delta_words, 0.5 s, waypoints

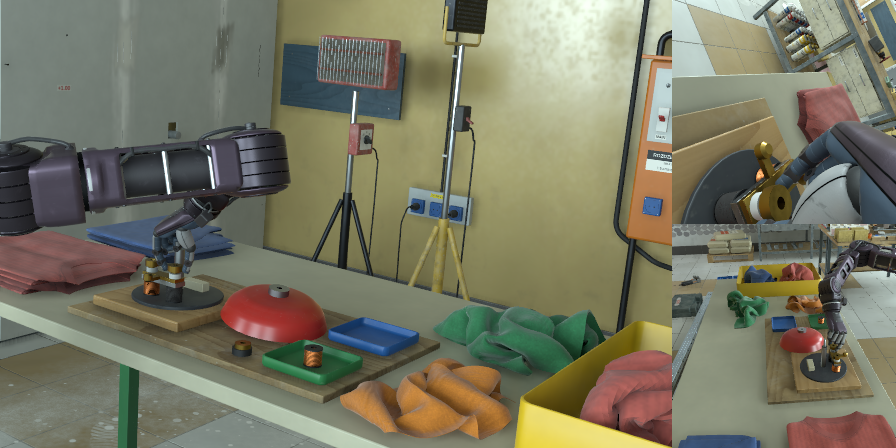R -247 403 1503, 8 97 24, -97 2 26, 15, tips 13 21 105, 13 59 106, 6 38 53, -9 36 47, -18 35 43. Base. Camera 505, 2 20 98, 100 -7 0

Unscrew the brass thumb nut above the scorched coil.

R left 2 up 1 away 1 tipaway 1 cw 36 open 4t500496500i500502500m500499508r500500506l500499506 B500500500
